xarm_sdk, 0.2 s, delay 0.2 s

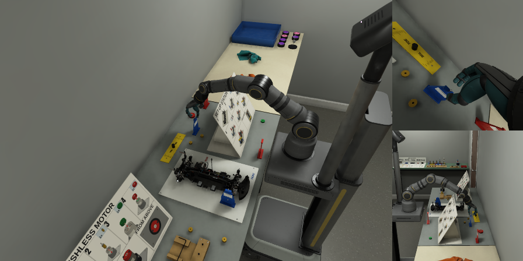R 639 -75 122, -13 0 -99, 99 1 -13, 28, tips 13 19 104, 17 59 105, 3 60 105. Base. Camera 133 944 1066, 32 -66 -68, -92 -39 -6
arm.set_servo_cartesian([638.8, -75.2, 121.8, -172.3, 0.2, 90.6])
arm.set_gripper_position(299)
arm.move_thumb(12.7, 18.5, 104.3)
arm.move_index(17.2, 59.1, 105.0)
arm.move_middle(3.4, 59.8, 104.8)
base.move(0.0, 0.0, 0.0)

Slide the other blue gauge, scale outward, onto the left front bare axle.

arm.set_servo_cartesian([634.2, -74.8, 90.7, -172.3, 0.2, 90.1])
arm.move_thumb(12.8, 18.5, 104.3)
arm.move_index(16.8, 59.0, 105.1)
arm.move_middle(3.4, 59.9, 104.8)
